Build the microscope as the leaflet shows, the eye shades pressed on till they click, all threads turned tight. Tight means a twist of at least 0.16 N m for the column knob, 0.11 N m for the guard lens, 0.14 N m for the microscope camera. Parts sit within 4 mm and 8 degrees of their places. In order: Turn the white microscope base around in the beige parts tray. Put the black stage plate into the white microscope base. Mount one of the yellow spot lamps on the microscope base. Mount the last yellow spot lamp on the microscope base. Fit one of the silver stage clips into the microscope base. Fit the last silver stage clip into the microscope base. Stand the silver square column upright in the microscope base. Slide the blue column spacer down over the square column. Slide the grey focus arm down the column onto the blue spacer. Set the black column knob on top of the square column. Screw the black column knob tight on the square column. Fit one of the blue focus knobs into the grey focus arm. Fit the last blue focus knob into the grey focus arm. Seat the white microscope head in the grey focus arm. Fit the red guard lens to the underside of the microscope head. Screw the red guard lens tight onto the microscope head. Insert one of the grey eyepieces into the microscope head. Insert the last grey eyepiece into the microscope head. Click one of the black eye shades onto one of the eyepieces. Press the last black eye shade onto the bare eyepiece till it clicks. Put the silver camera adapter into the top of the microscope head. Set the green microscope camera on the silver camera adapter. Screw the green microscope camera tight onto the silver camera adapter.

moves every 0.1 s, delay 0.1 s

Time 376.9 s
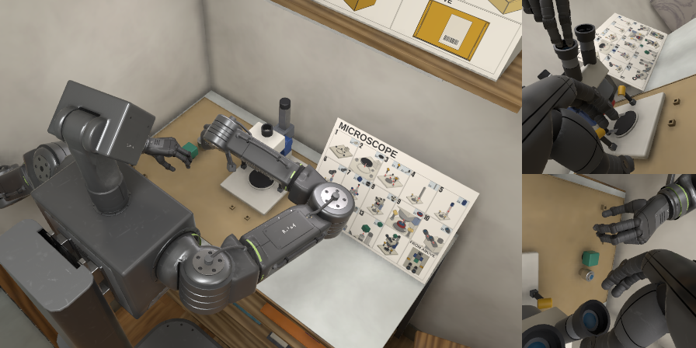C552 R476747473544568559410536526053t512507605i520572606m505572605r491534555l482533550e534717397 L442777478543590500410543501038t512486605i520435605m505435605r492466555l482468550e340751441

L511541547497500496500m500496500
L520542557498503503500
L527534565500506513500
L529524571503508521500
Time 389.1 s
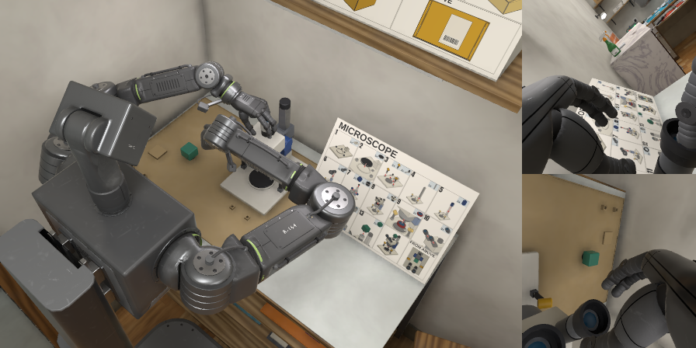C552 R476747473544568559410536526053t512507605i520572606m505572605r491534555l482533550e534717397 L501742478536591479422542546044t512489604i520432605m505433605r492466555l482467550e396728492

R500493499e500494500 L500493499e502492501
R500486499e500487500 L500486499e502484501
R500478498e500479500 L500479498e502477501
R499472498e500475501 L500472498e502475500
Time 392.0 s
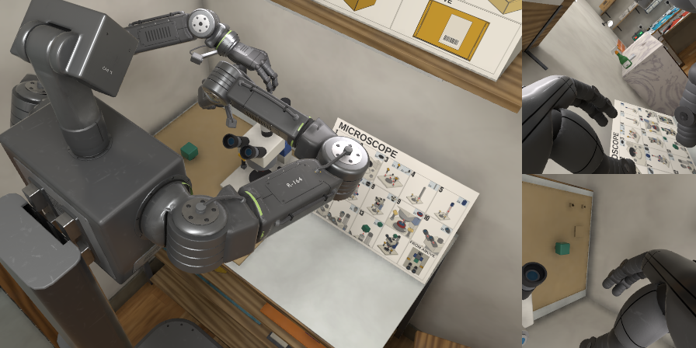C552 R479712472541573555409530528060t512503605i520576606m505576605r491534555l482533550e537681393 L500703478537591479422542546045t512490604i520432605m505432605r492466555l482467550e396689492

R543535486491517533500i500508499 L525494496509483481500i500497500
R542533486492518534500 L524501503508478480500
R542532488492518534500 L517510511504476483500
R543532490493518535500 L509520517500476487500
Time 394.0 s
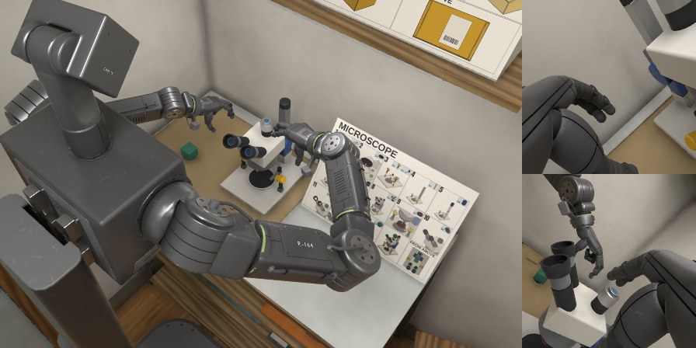C552 R516742464473591533443458570081t512489603i520587605m505590605r491534555l482533550e539706361 L469771514524597509427525437055t512494604i520427605m505427605r492466555l482467550e373722465

L448551511493491514500
L450548509494492513500
L458539507495494511500
L467529505497496508500
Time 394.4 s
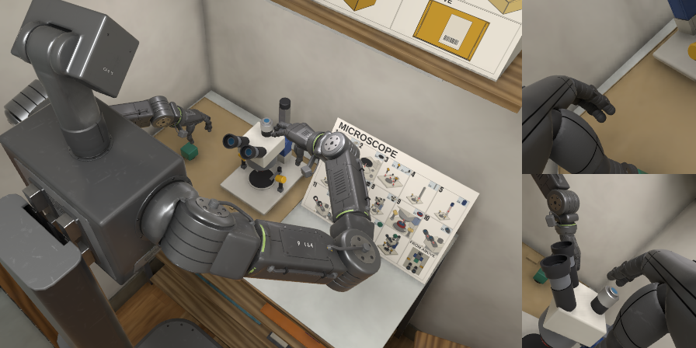C552 R516742464473591533443458570081t512489603i520587605m505590605r491534555l482533550e539706361 L450789519508600503432507427055t512494604i520427605m505427605r492466555l482467550e370722464

L480517503498498505500
hold
hold
hold
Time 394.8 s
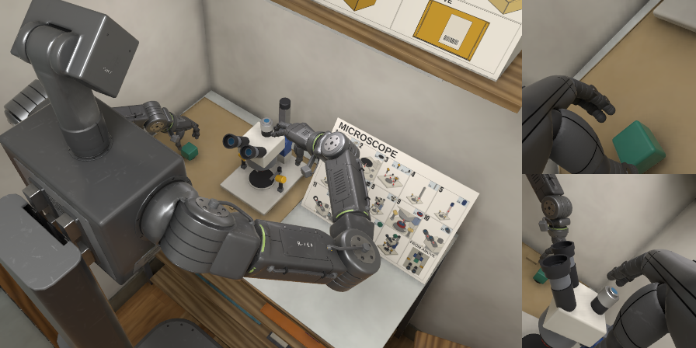C552 R516742464473591533442458570081t512489603i520587605m505590605r491534555l482533550e539706361 L441797520500600500434500425055t512494604i520427605m505427605r492466555l482467550e370722464

hold
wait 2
L501511499
L501522499
L501527499
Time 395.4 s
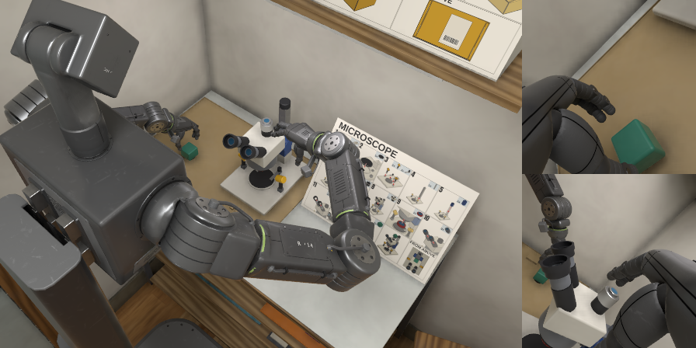C552 R516742464473591533442458570081t512489603i520587605m505590605r491534555l482533550e539706361 L441799520500600500434500425055t512494604i520427605m505427605r492466555l482467550e370722464

L501522499501500500500
L500513498
hold
hold
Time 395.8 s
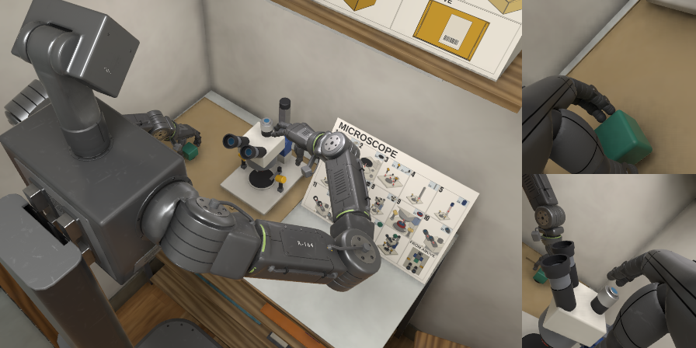C552 R516742464473591533442458570081t512489603i520587605m505590605r491534555l482533550e539706361 L442806520500600500434500425055t512494604i520427605m505427605r492466555l482467550e375725463

Lt500496500i500502500m500503500
Lt500494500i500505500m500505500
Lm500505500
Lt500495500i500505500m500505500
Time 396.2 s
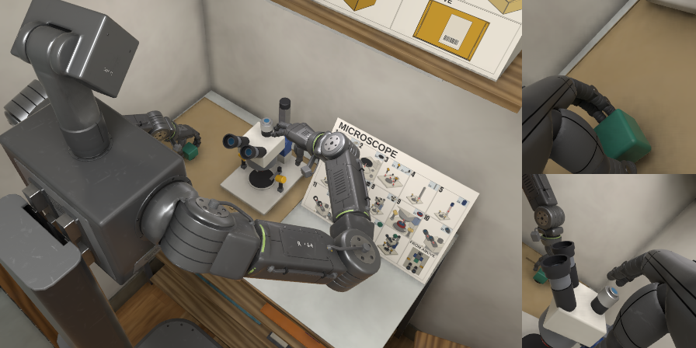C552 R516742464473591533442458570081t512489603i520587605m505590605r491534555l482533550e539706361 L442806520500600500434500425048t512490604i520430605m505430605r492466555l482467550e375725462

Lt500496500i500505500m500505500
Lt500496500i500505500m500505500
Lt500501500i500505500m500505500
Lt500499500i500501500m500501500
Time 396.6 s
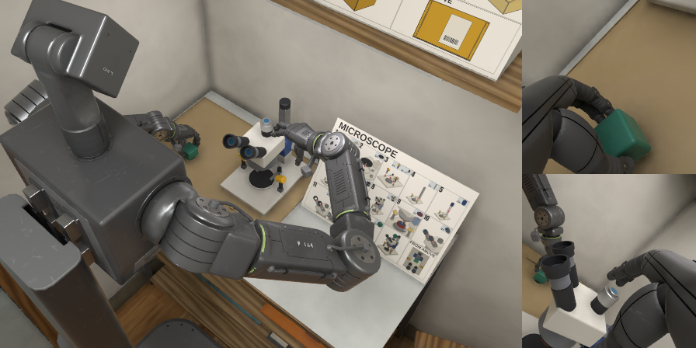C552 R516742464473591533442458570081t512489603i520587605m505590605r491534555l482533550e539706361 L442806520500600500434500425040t512487605i520435605m505435605r492466555l482467550e375725462

Lt501492499i500503499m500503499r500500499
Lt501483497i500505499m500505498r500500497l500500498
Lt502480496i499508499m500507498l501500498
Li499508499m500508498
L500498499i499510499m499510498r500500498l501500498
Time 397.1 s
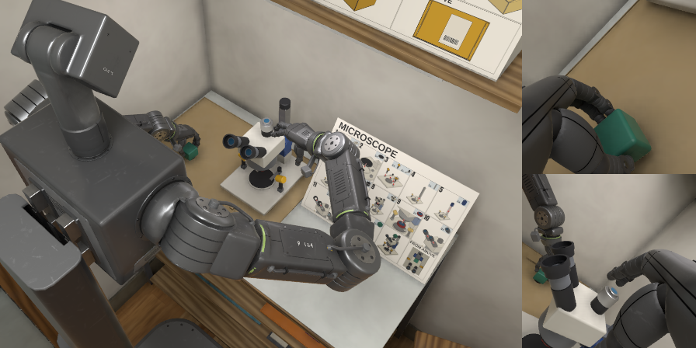C552 R516742464473591533442458570081t512489603i520587605m505590605r491534555l482533550e539706361 L442806520500600500434500425037t513486604i520436605m506436605r492466553l482467548e375725462

L500494499i499510498r500500498
L500488499r500500498l500500498
L500480499t501482496r500500498l500500498
L500477499
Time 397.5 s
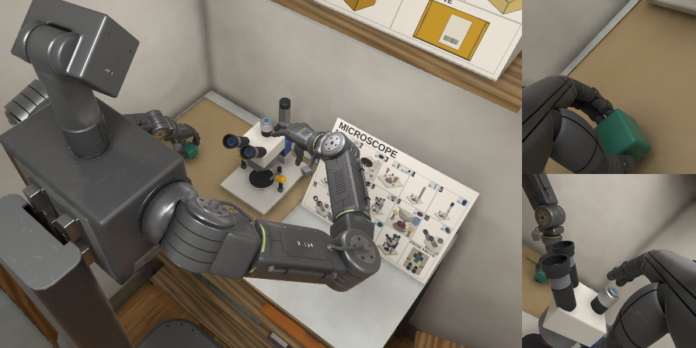C552 R516742464473591533443458570081t512489603i520587605m505590605r491534555l482533550e539706361 L442805520500600500434500425037t513486604i520436605m505436605r492466551l483467546e374725462

L500481499t500481496r500500498l500500498
hold
hold
Lr500499499l500499499
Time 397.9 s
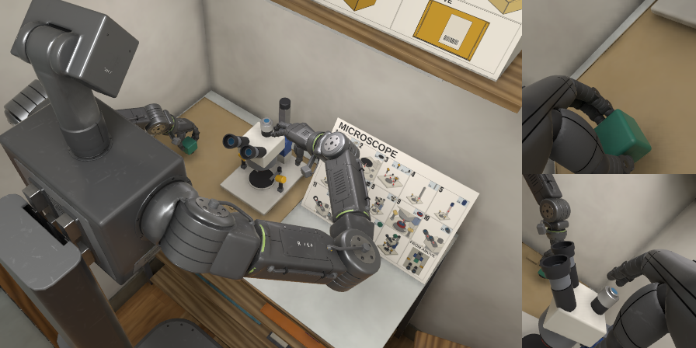C552 R516742464473591533442458570081t512489603i520587605m505590605r491534555l482533550e539706361 L442799520500600500434500425037t512486604i520436605m505436605r492466549l482467544e371723463

hold
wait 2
Lm500509497r499499499l500499499
hold
hold
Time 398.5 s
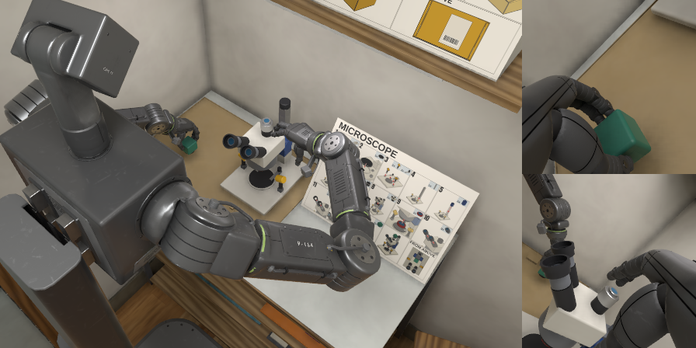C552 R516742464473591533442458570081t512489603i520587605m505590605r491534555l482533550e539706361 L442799520500600500434500425037t512486604i520436605m505436605r492465548l482465543e371723463

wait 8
Ri499502499m500494500
Ri497502499m499478496
Ri495502499m499453477
Ri494502499m500455463
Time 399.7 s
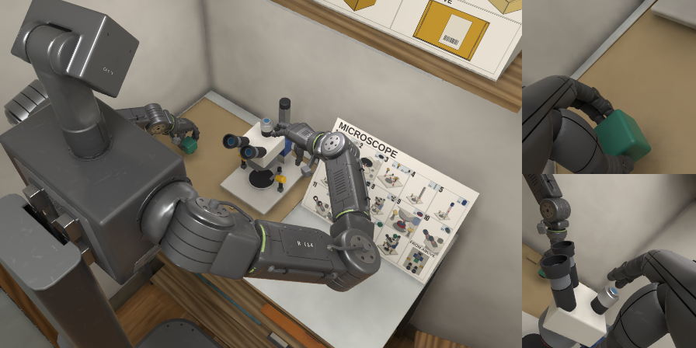C552 R516742464473591533442458570081t512489603i518587605m505582605r491534555l482533550e539706361 L442799520500600500434500425037t512486604i520436605m505436605r491465547l482465543e371723463

Ri496502499m501472465
Rm501491480
hold
Rm500499495
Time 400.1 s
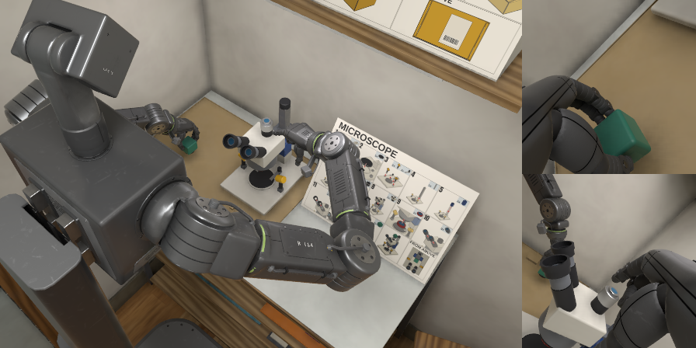C552 R516742464473591533442458570061t512489603i513589604m505537567r491534555l482533550e539706361 L442799520500600500434500425037t512486604i520436605m505436605r491465547l482465543e371723463

Rt500505502i500498501 L500498499
R502500502496506501500t500513502i500493502 L510489495501502500500
R504501506491514504500t500517501i500489501 L524477489502505499500
R506502509488522509500t500513500i499488500 L538462484503508499500
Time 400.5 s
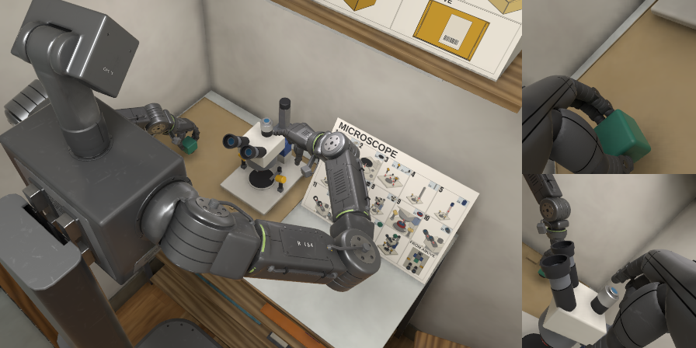C552 R516742464473591532444458571055t512494604i513586605m505537562r491534555l482533550e539706361 L443798520500600500434500425037t512486604i520436605m505436605r491465547l482465543e371723463

R505502510489527514500t500509500i500489500e503492501 L547453481504510499500
R503503510491530519500t500504500i500496500e502496499 L551446481504512499500
R501504510494530522500t500503500i500494500e500499498 L551443481504514499500
R499505511496529524500t501510499i501491500e498504498 L549441484504516499500
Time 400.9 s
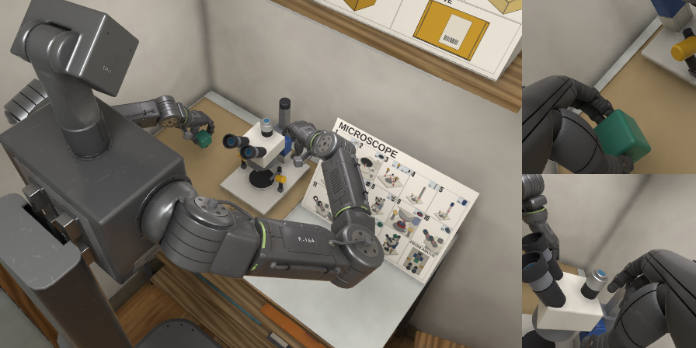C552 R518743468469591528473463589034t512508605i513573605m505536562r491534555l482533550e540703362 L457784515501600505426504433037t512486604i520436605m505436605r491465547l482465543e373722465

R498506512498528525500t500499500i500499500e496507500 L547439486503518499500
R496506513499527525500t500504500i500494500e493511502 L546438488503519500500
R495507515500525526500t500497500i500502500 L544436490502521500500
R493508518501524527500 L545436490502523501500
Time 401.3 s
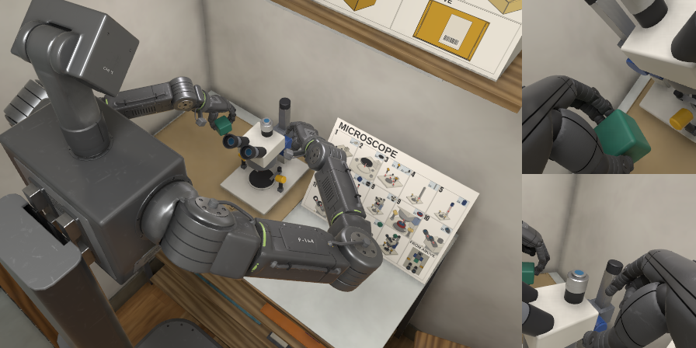C552 R517745473455581538515465592028t513512605i513568606m505536562r491534555l482533550e539705361 L474764510503600509414507449037t512486604i520436605m505436605r491465547l482465543e380719472

R491509521501523529500 L545437489501524502500
R489510524502522530500 L548447483499524502500
R489512525502520530500t500499500 L551460476496522503500
R490511524503516526500 L546479472495517503500
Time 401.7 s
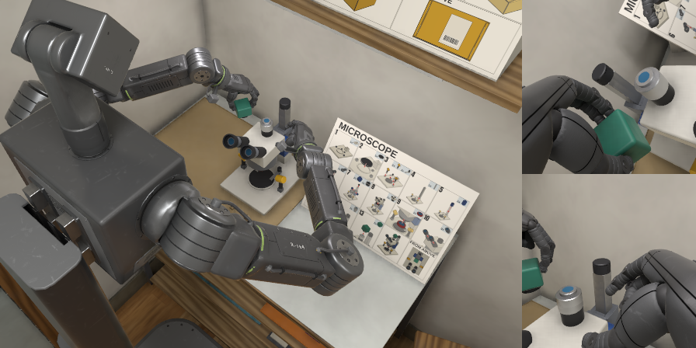C552 R514747481443563553549475583029t513511604i513569605m505536562r491534555l482533550e531715364 L490743506503599510404506474037t512486604i520436605m505436605r491465547l482465543e393711480

R492509520503511520500 L537493473495511502500
R494505513502507512500 L523501480497506501500
R496502505501504506500 L511501489498502500500
L502500495
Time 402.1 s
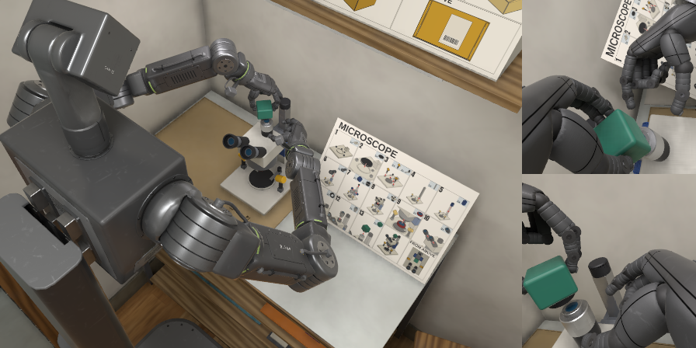C552 R512750489437545563566487574030t513510604i513569605m505536562r491534555l482533550e521723369 L504738497501600504400501490037t512486604i520436605m505436605r491465547l482465543e408709480

hold
R499499499
hold
hold
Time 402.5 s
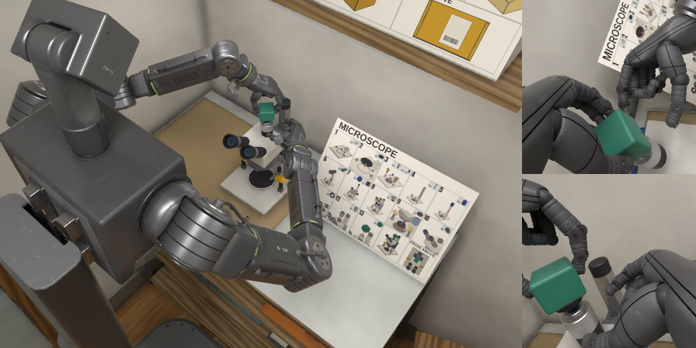C552 R511750489437544565567488573030t513510604i513569605m505536562r491534555l482533550e520724369 L504738496501600503400501491037t512486604i520436605m505436605r491465547l482465543e408709480

hold
hold
hold
R497498499 L498499499
hold
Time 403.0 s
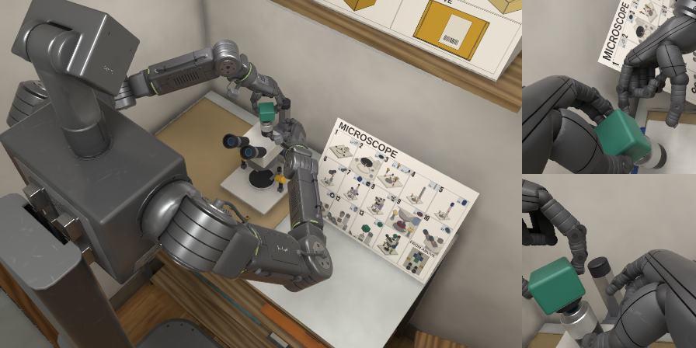C552 R512750489438544565567488573030t513510604i513569605m505536562r491534555l482533550e520724370 L504739496501600503400502491037t512486604i520436605m505436605r491465547l482465543e408709480

hold
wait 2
L499500499
L499503499
L499505499
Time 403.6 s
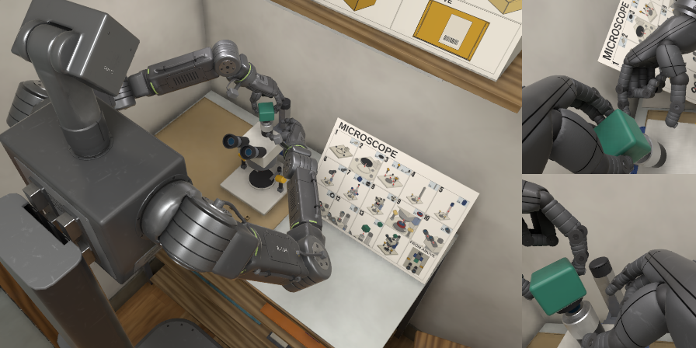C552 R511750489438544565567488573030t513510604i513569605m505536562r491534555l482533550e519724370 L504739496501600503400502491037t512486604i520436605m505436605r491465547l482465543e408709480

L500505499501500499500
L500505499
L500505499
L499504499
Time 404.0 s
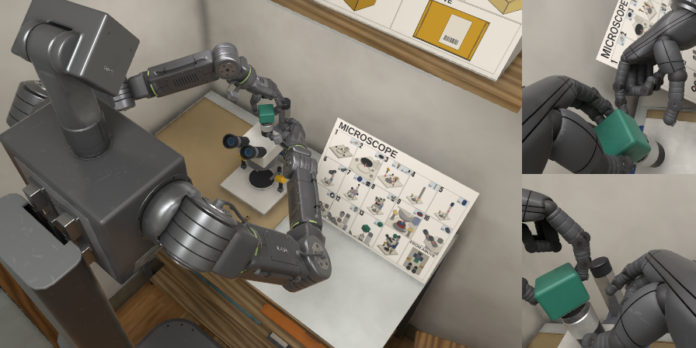C552 R511750489438544565567488573030t513510604i513569605m505536562r491534555l482533550e519724370 L504741496502600503400502491037t512486604i520436605m505436605r491465547l482465543e408710480

hold
hold
Lt502481497r500499500
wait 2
R494502504t500502500i500499500
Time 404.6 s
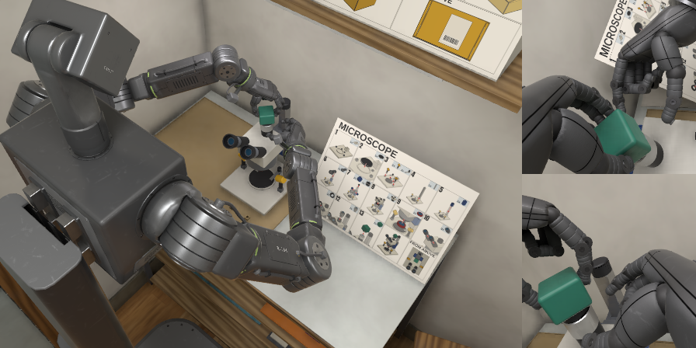C552 R511750489438544565567488573030t513510604i513569605m505536562r491534555l482533550e519724370 L504742496502600504400502491037t512486605i520436605m505436605r491464547l482465542e408710479

R489506509t500510499i500491499m500500499r500500499l500500499
R485508514500499500500t500502500i500498500m501500500r501500500l501500500
R484509514t501511499i501490499m500500499r500500499
R486507512t500496500i500503500m500500501r500500501l500500501
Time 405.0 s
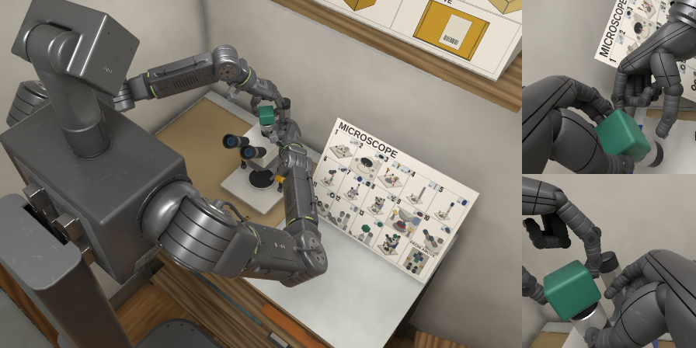C552 R508752492437544564567488573022t513515604i513564605m505536562r492534555l482533549e518724373 L504742496502600504400502491037t512486605i520436605m505436605r491464547l482465542e408710479

R489506509
Ri499505500
hold
hold
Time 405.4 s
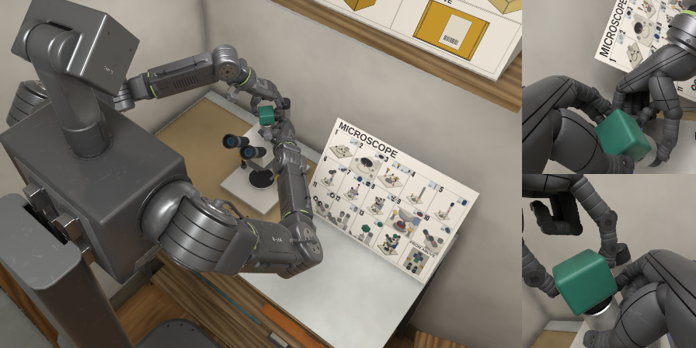C552 R505755496437544564567488574026t513512604i513566605m505536563r492534556l482533550e516724377 L504742496502600504400502491037t512486605i520436605m505436605r491464547l482465542e408710479

R499499499t500504500i500497500
Rt500506500i500495500
hold
Ri500496500
Rt500499500i500500501
Rt501511498i501489498m500500499r500500498l501500499
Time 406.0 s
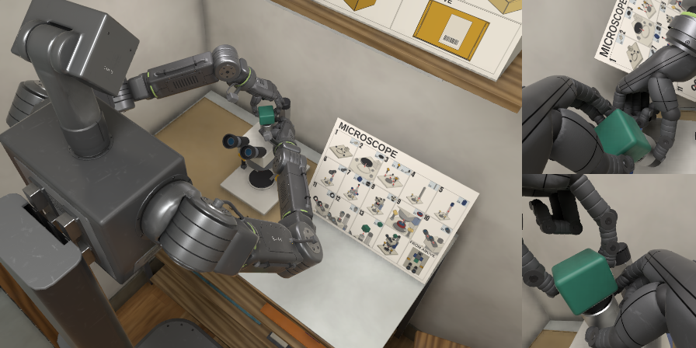C552 R505755496437544564567488574021t513516604i513563606m505536563r492534556l482533550e516724377 L504742496502600504400502491037t512486605i520436605m505436605r491464547l482465542e408710479

Rt502523494i503477493m500500497l501500498
Rt503531489i504469488r500500497
Rm500500497l501500498
Rt503531489i504469488m500500497r500500498l501500498
Ri501469487r500500498
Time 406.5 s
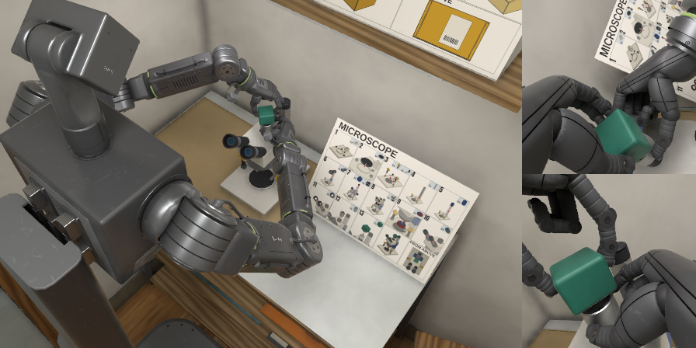C552 R505755496437544564567489574017t514519604i517561605m505537559r492534553l483533548e516724377 L504742496502600504400502491037t513486605i520437605m505437605r491464547l482465542e408710479

Rm500500497r500500498l500500498
Rr500500498l500500498
hold
Rm500500498r500500498l500500498 L500500499500501500500
L500500499500508501500
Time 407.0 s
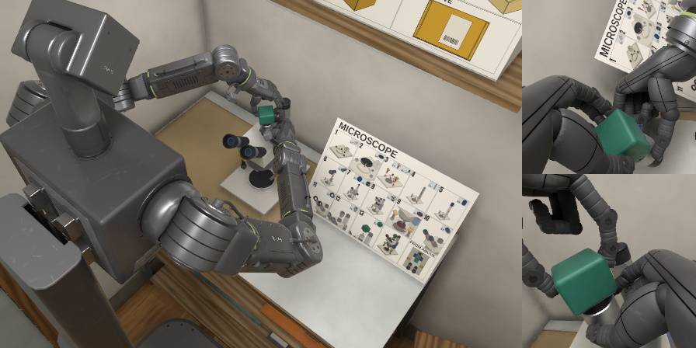C552 R505755496437544564567489574017t513519604i513560605m505537556r492534551l483533545e516724378 L504742496502600504400502491037t513486605i520437605m505437605r491464547l482465542e408710479

L500500499500516501500t501480495m500508498
Rm500501498r500501498l500501499 L499500498501522501500
L499500499501524500500
L499499498501525500500
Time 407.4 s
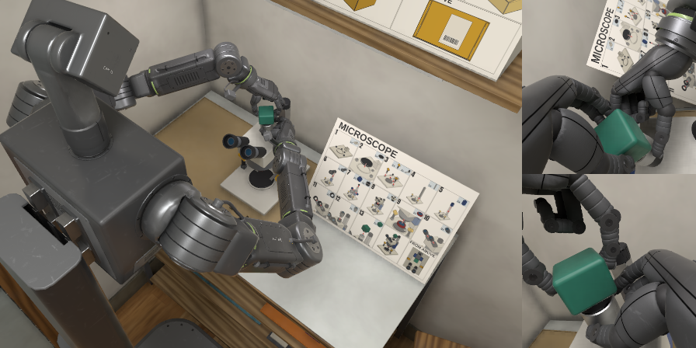C552 R505755496437544564567489574017t513519604i513560605m505537554r492534549l482533544e516724378 L504742496501600504400501505037t513486605i519437605m505437605r491464547l482465542e409709480

L499499499500524500500t500481496
L499498498500517501500
Rt503531488r499501499l500501499 L500497499
hold
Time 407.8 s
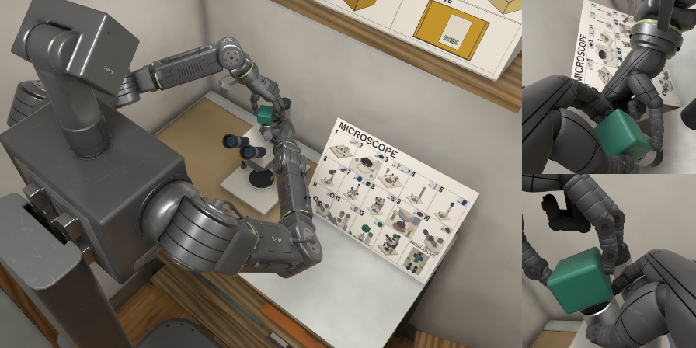C552 R505755496437544564567489573018t513519604i513560605m505538553r492534548l482534543e515724377 L504742496502600504405501532037t513486604i519436605m505436605r491464547l482465542e411706481

hold
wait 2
L499499498
L499501499t500485497i500507499m500506498
Lt500495500i500502500m500502500
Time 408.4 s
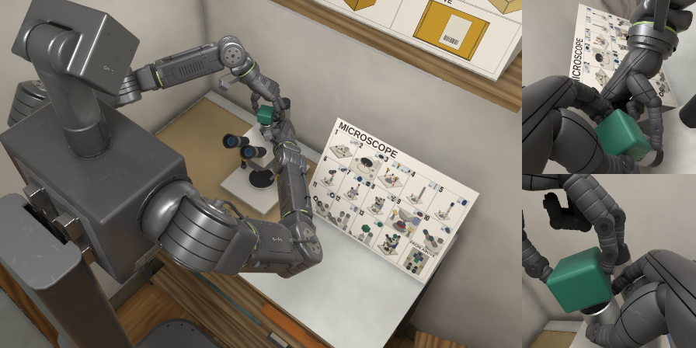C552 R505755496437544564567489574017t513519604i514560605m505538553r491535547l482535542e515724377 L504742496502600504406500534037t513486604i519436605m505436605r491464547l482465542e412706481

L499500499t500501500i500499500m500499500
Lt500501500i500499500m500499500
Lt500502500i500498500m500498500
Lt500502500i500498500m500498500
Lt500506500i500494500m500495500r500501501l500500501
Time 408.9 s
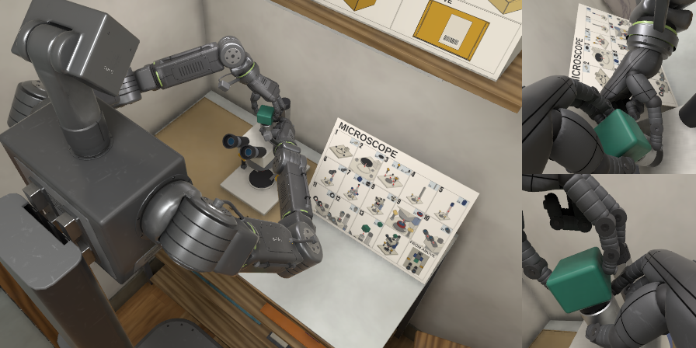C552 R505755496437544564567489574017t513519604i514560605m505538553r491535547l482535542e516724377 L504742496502600504406500534042t513489605i520434605m505434605r491464547l482465542e412706481

Lt500510500i500489500m500489500r500501504
Li500491500r500501503l500501503
Lt500505500r500501505l501502505
Lm500498500r500501504
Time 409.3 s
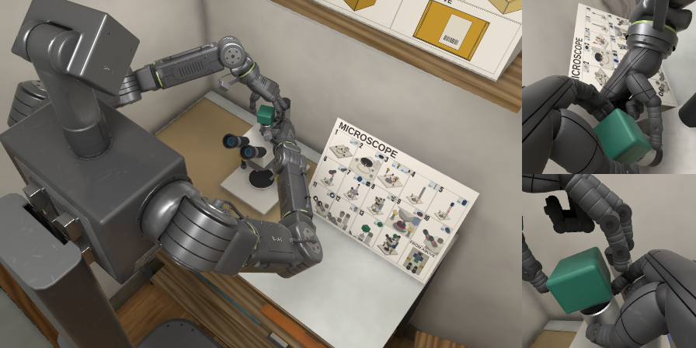C552 R505755496437544564567489574017t513519604i514560605m505538553r491535547l482535542e516724377 L504742496502600504406500534060t513497605i520424605m505424605r491465550l481466544e412706481

Lr500501504l500500502
L501499500500499499500r500500502l500500501
L510495509500492499500r500500502l500500501
L521492518500484499500l501501502
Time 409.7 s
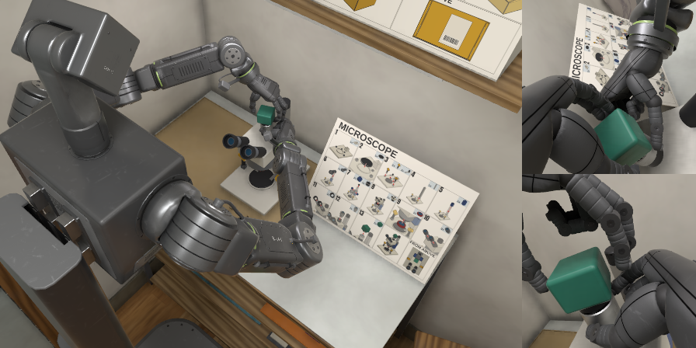C552 R505755496437544564567489574017t513519604i514560605m505538553r491535547l482535542e516724377 L504742497502600504406501533062t513498605i520424605m505423605r492466554l482467548e412706481

L531491520500478500500l500500501
L535494514500476499500l500500501
L533497501500476499500l500500501
L528498489500477499500
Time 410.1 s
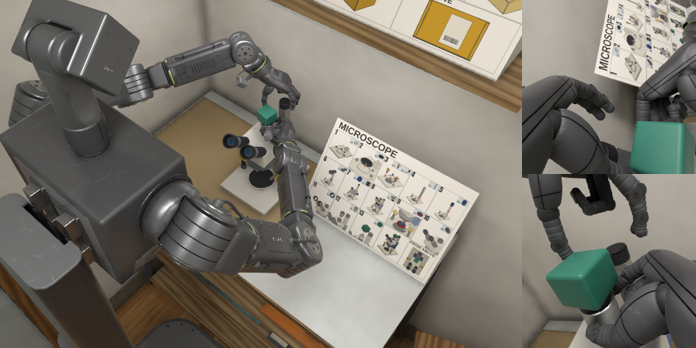C552 R505755496437544564567489573017t513519604i513560605m505538553r491535547l482535542e516724377 L514740503502600503400501509064t512500604i520424605m505423605r492466556l482467549e420703480

L518498478500483499500t501497500
L508499470t502497500
L494500468
L482501471t503500500
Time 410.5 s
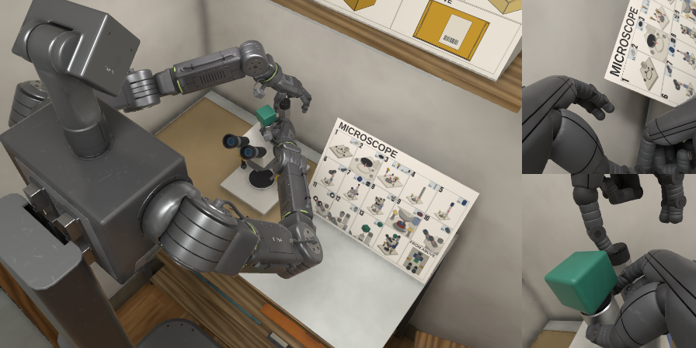C552 R505755496437544564567488574018t513519604i514560605m505538553r491535547l482535542e515724377 L520740496502600503400502491060t511496604i520424605m505423605r492466556l482467550e424705477

L472501481e472509505
L466501492t502502500
L467501506t501504500
L472500518
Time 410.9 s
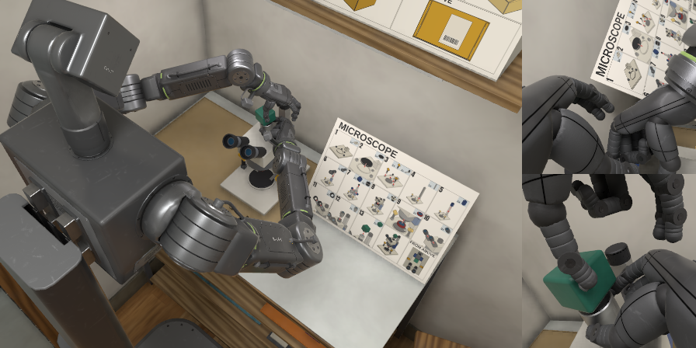C552 R505755496437544564567488574018t513519604i514560605m505538553r491535547l482535542e515724378 L511740490502600504400503491058t514495605i520424605m505423605r492466556l482467550e416709478

L482499527t499504500
L493499532t497504499
L507498531
L519498526t496501500
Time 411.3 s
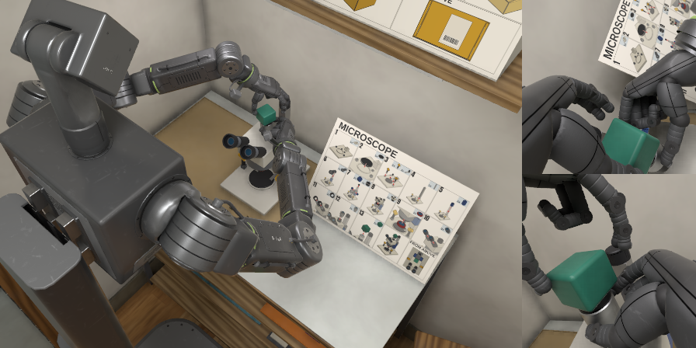C552 R505755496437544564567489573017t514519604i513560605m505538553r491535547l482535542e516724378 L506740499502600503400502491064t515500604i520423605m505423605r492466556l482467550e409708481

L528498514t497498500
L532498503t497497500
L530498489t499495500
L525498479t500496501
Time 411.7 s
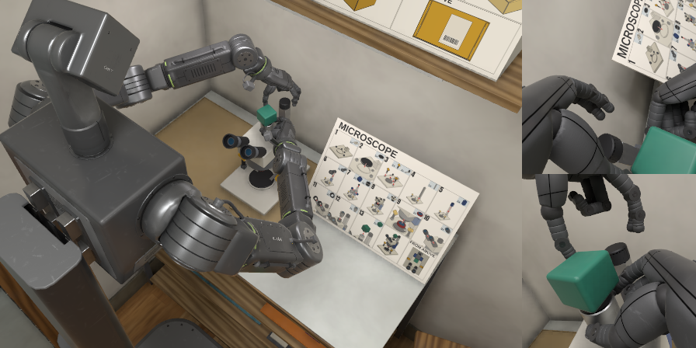C552 R505755496437544564567489573018t514519604i513560605m505538553r491535547l482535542e516724377 L515740504502600503400502491064t511500604i520423605m505423605r492466556l482467550e419704480

L515499470
Rt504532487i504470488r500501500 L503500466t503497501
L489501467
L478501473500499500500t504500500
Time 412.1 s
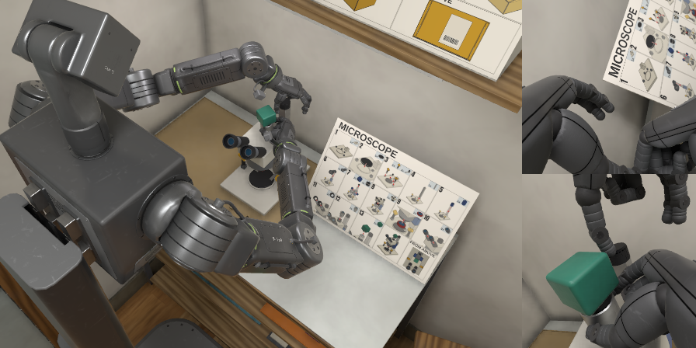C552 R505755496437544564567488574017t513519604i512560605m505538553r491536547l482535542e515724377 L520740495502600503400502491059t510495605i520423605m505423605r492466556l482467550e424705478

L470501485t504502500
L466501496t503504500
L468501510
L474500521t499505499
